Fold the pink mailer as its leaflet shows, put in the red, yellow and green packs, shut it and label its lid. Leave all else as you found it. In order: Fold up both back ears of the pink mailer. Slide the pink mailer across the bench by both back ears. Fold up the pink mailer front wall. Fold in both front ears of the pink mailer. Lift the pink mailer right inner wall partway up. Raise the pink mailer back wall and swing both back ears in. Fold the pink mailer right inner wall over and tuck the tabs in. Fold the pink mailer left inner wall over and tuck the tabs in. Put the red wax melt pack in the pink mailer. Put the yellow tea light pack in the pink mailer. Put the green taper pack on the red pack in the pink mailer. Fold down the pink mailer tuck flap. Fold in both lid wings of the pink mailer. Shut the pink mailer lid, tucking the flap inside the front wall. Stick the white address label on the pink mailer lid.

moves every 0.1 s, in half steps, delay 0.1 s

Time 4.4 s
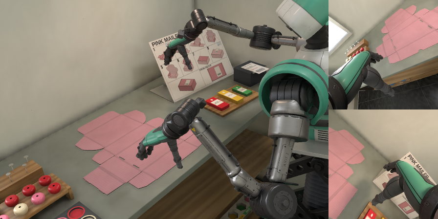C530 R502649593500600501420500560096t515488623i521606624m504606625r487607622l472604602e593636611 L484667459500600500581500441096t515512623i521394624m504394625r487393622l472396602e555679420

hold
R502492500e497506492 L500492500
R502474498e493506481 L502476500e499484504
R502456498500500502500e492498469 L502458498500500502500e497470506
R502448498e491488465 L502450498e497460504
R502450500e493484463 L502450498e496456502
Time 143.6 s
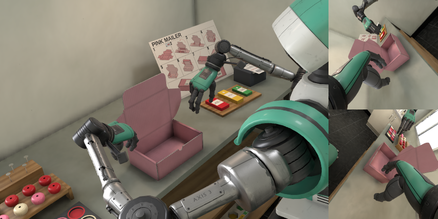C530 R522669539490599510429500430074t515502624i524591626m506592625r490541566l479539560e616654536 L454664469484591538432518429036t515479624i524428625m506427625r490460566l479461559e480631362

R518500486500506500500 L505498495500504500500 B507490512
R514498486 L505498493500504500500 B507492510
R511500489500502500500 L503500496500504500500 B505493508
R507500493 B504495505
L502500500 B502497503
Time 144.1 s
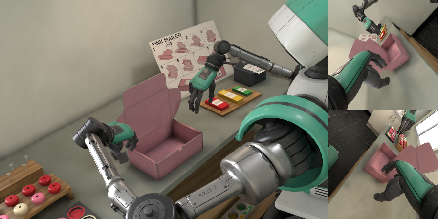C530 R522669539490599510429500430074t515502624i524591626m506592625r490541566l479539560e616654543 L454664469484591538432517429036t515479624i524428625m506427625r490460566l479461559e483631363

hold
hold
hold
hold
hold
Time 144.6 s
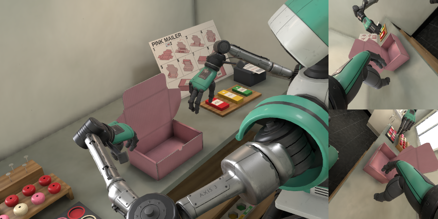C530 R522669539490599510429500430074t515502624i524591626m506592625r490541566l479539560e616655544 L454664469484591538432518428036t515479624i524428625m506427625r490460566l479461559e484631363

R516502544502504502500t500501500i500499500m500499500
R531504587502506502500
R540506608502508504500
R540508608504508503500
R540508608504508503500
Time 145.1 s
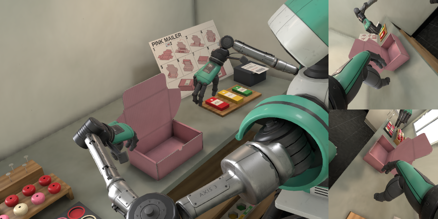C530 R528670556489599512426500433073t515503624i524591626m506591625r490541566l479539560e621652545 L454664469484591538432518428036t515479624i524428625m506427625r490460566l479461559e484631363

R540508606504508503500
R537514600504508501500
R536522592504506501500
R534534574502504502500
R530546561
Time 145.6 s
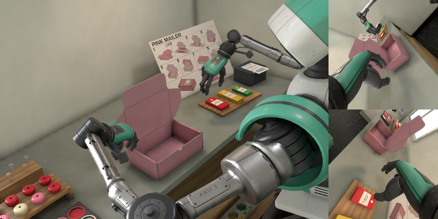C530 R537674583487598515422500437073t515503624i524590626m506591625r490541566l479539560e625649547 L454664469484591538432518428036t515479624i524428625m506427625r490460566l479461559e484631363

R527556549502502500500
R525558539
R517540522
hold
R500500500
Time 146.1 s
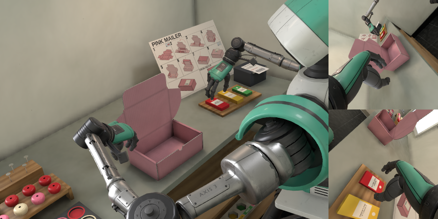C530 R543686593487598516421500438073t515503624i524590626m506591625r490541566l479539560e625650546 L454664469484591538432518428036t515479624i524428625m506427625r490460566l479461559e484631363

hold
R500502500
R504524498
R505548493
R505554495
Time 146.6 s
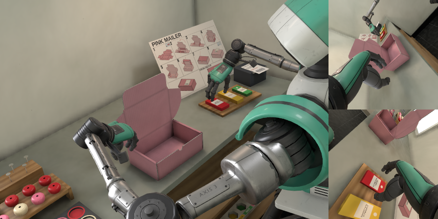C530 R543689592487598516421500438073t515503624i524590626m506591625r490541566l479539560e625651545 L454664469484591538432518428036t515479624i524428625m506427625r490460566l479461559e484631363

R502544498
R500526500
hold
hold
Rt500504500i500498500m500497500
Rt500506500i500496500m500495500
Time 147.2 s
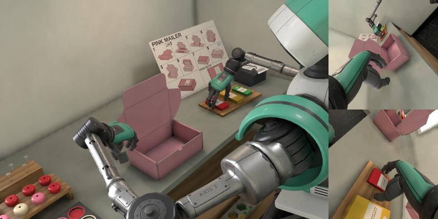C530 R544697592487598516421500438073t515503624i524590626m506591625r490541566l479539560e625654544 L454664469484591538432518428036t515479624i524428625m506427625r490460566l479461559e484631363

Rt500506500i500496500m500495500
Rt500506500i500496500m500495500
Rt500505500i500495500m500495500
Rt500505500m500495500
Rt500504500i500495500m500495500
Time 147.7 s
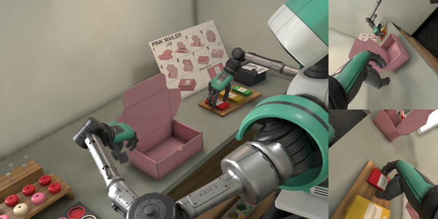C530 R544697592487598516421500438056t515512624i524583626m506583625r490541566l479539560e625654544 L454664469484591538432518428036t515479624i524428625m506427625r490460566l479461559e484631363

Rt500504500i500495500m500495500
Rt500504500i500495500m500495500
Rt500504500i500495500m500495500
Rt500499500i500494500m500501500
Rt500502500i499499500m500499500
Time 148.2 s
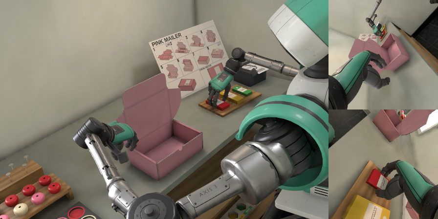C530 R544697592487598516421500438047t515515624i524577626m506577625r490541566l479539560e625654544 L454664469484591538432518428036t515479624i524428625m506427625r490460566l479461559e484631363

Rt500508499i499498499m500497499r500500499l500500499
Rt501513499i499497499m500495499r500500497l501500497
Ri500495499m500495499
Rt501512499i500494500m500494499r500500497l501501497
Rr500500497l501500497
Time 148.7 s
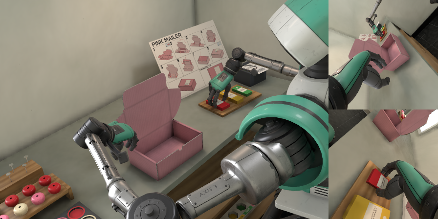C530 R544697592487598516421500438045t515517624i524577625m506577625r490541563l479539557e625654544 L454664469484591538432518428036t515479624i524428625m506427625r490460566l479461559e484631363

Ri499493499l500500498
Rr500500497l500500498
R500494498
R497466494i500494499r500501497l500501498
R493434489
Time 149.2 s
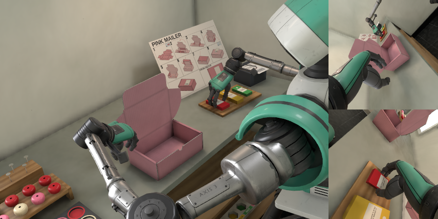C530 R544696592487598516421500438045t515516625i524576625m506576625r491540559l479539554e625654544 L454664469484591538432518428036t515479624i524428625m506427625r490460566l479461559e484631363

R490416485
R487416479r499501498l500501499
R486424470500498500500
R482438458
R476456443500496500500
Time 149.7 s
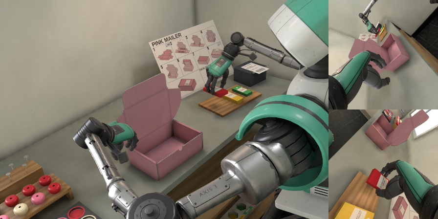C530 R541676586487598517422500438045t515516625i524576625m506576625r490542556l478541552e626649546 L454664469484591538432518428036t515479624i524428625m506427625r490460566l479461559e484631363

R472474427498496500500
R468488409498494500500
R463496398500494500500e503510494
R458500395500492500500
R456500397
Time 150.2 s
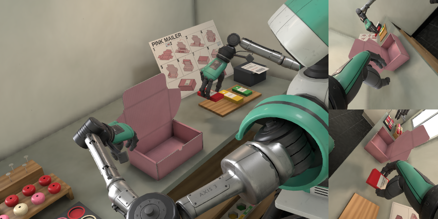C530 R533672567487598516424501435045t515516625i524576625m506576625r490542556l478541551e627651545 L454664469484591538432518428036t515479624i524428625m506427625r490460566l479461559e484631363

R451502402498494500500
R444502408
R433502416
R425502421500498502500
R422502425
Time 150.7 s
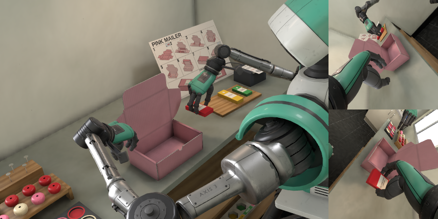C530 R518672540487598515427501432045t515516625i524576625m506576625r490542556l478541551e618656543 L454664469484591538432517428036t515479624i524428625m506427625r490460566l479461559e484631363

R420504428
R420504430
R420504430
R418502430
R418502428
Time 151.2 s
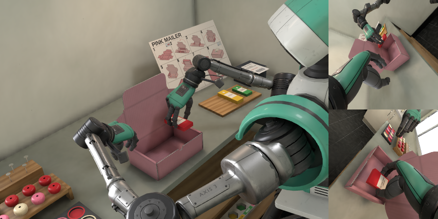C530 R497674521486598515427500431045t515516625i524576625m506576625r490542556l478541551e597659538 L454664469484591538432517428036t515479624i524428625m506427625r490460566l479461559e484631363

R418504430
R425504435
R452502458
hold
hold
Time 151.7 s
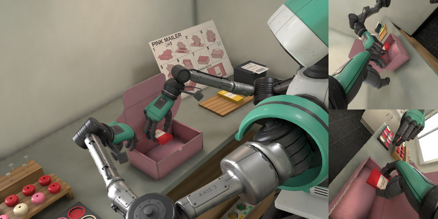C530 R479675506486598515427501431045t515516625i524576625m506576625r490542556l478541551e578658530 L454664469484591538432518428036t515479624i524428625m506427625r490460566l479461559e484631363

hold
hold
hold
R500500502
hold
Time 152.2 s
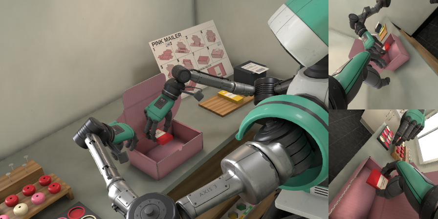C530 R480675506486598515427500431045t515516625i524576625m506576625r490542556l478541551e579658530 L454664469484591538432518428036t515479624i524428625m506427625r490460566l479461559e484631363

hold
hold
hold
R500536500
R498572500
R500592500
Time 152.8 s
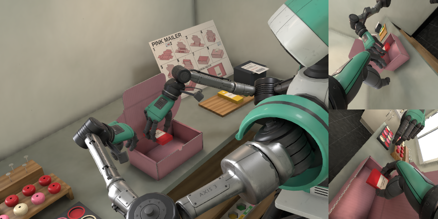C530 R480675506485598515427500431045t515516625i524576625m506576625r490542556l478541551e579659529 L454664469484591538432518428036t515479624i524428625m506427625r490460566l479461559e484631363

R500590500
R502576498
R502552498t501509499i499496500m500496499r500501500
R500526500t500503500i500499500m500499500
Rt500499500i500501500m500501500r500499500
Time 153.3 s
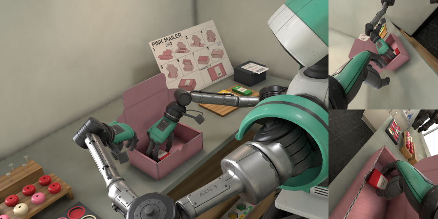C530 R480697506486598515427500431045t515516625i524576625m506576625r490542556l478541551e584665526 L454664469484591538432518428036t515479624i524428625m506427625r490460566l479461559e484631363

Rt500499500i500501500m500501500r500499500
Rt500498500i500502500m500502500
Rt500498500i500502500m500502500
Rt500496500i500505500m500505500r500500501l500500501
Ri500504500m500504500r500499502l500499504
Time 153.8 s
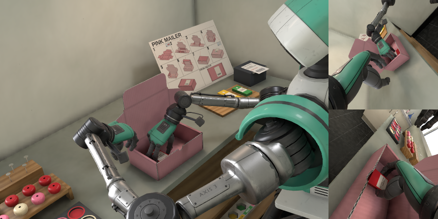C530 R480699507486598515427500431051t515513625i524579626m507579625r490542556l478541551e584665526 L454664469484591538432518428036t515479624i524428625m506427625r490460566l479461559e484631363

Rt500498500r500499506l500499503
Rr500499504l501498506
Rr500500503l501499504
Rr500500502l501499504
Rr500500502
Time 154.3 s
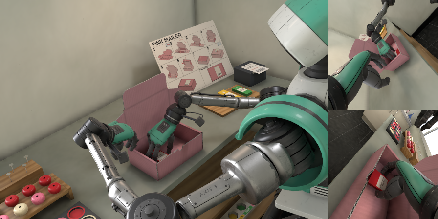C530 R480699507486598515427500431057t515510625i524583626m507583625r490540562l479539558e584665526 L454664469484591538432518428036t515479624i524428625m506427625r490460566l479461559e484631363

Rr500500502l500500501
Rr500500502
R502494500r500500502
R502464500
R504430501
R504412503
